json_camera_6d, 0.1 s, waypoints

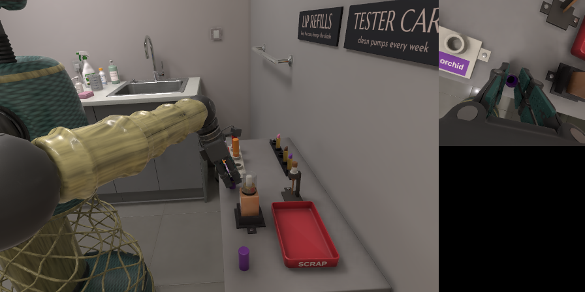R 37 96 780, 39 82 42, 9 43 -90, 21. Camera 473, -5 -90 -44
{"arm": {"position": [0.037, 0.096, 0.780], "rotation": [0.916, -0.390, -0.095, 0.088, 0.426, -0.900], "gripper": 0.021}}

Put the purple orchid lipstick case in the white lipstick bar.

{"arm": {"position": [0.050, 0.049, 0.828], "rotation": [0.916, -0.391, -0.089, 0.096, 0.429, -0.898], "gripper": 0.000}}
